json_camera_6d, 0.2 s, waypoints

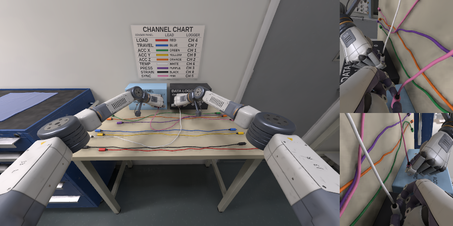R 62 -51 784, -2 17 98, -100 1 -2, 2, tips 18 35 106, 20 60 108, 6 45 63, -10 43 56, -22 41 51. L -76 -43 774, 2 20 98, -100 -2 3, 3, tips 17 -34 106, 19 -58 108, 6 -45 63, -10 -43 56, -22 -41 51. Base. Head 0 34. Camera 433, 0 -83 -55
{"right": {"position": [0.062, -0.051, 0.784], "rotation": [0.016, 0.985, -0.171, -1.000, 0.012, -0.024], "gripper": 0.002, "thumb": [0.018, 0.035, 0.106], "index": [0.020, 0.060, 0.108], "middle": [0.006, 0.045, 0.063], "ring": [-0.010, 0.043, 0.056], "little": [-0.022, 0.041, 0.051]}, "left": {"position": [-0.076, -0.043, 0.774], "rotation": [-0.030, 0.979, -0.203, -0.999, -0.024, 0.030], "gripper": 0.003, "thumb": [0.017, -0.034, 0.106], "index": [0.019, -0.058, 0.108], "middle": [0.006, -0.045, 0.063], "ring": [-0.010, -0.043, 0.056], "little": [-0.022, -0.041, 0.051]}, "base": [0.000, 0.000, 0.000], "head": [0.000, 0.588]}

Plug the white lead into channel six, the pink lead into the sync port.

{"right": {"position": [0.063, -0.054, 0.789], "rotation": [0.016, 0.985, -0.171, -1.000, 0.012, -0.022], "gripper": 0.000, "thumb": [0.019, 0.044, 0.102], "index": [0.020, 0.052, 0.104], "middle": [0.006, 0.045, 0.063], "ring": [-0.010, 0.044, 0.056], "little": [-0.021, 0.042, 0.052]}, "left": {"position": [-0.077, -0.046, 0.778], "rotation": [-0.028, 0.979, -0.199, -0.999, -0.023, 0.027], "gripper": 0.000, "thumb": [0.018, -0.045, 0.100], "index": [0.020, -0.047, 0.102], "middle": [0.006, -0.045, 0.063], "ring": [-0.010, -0.043, 0.056], "little": [-0.021, -0.041, 0.052]}, "base": [0.000, 0.000, 0.000], "head": [0.003, 0.590]}
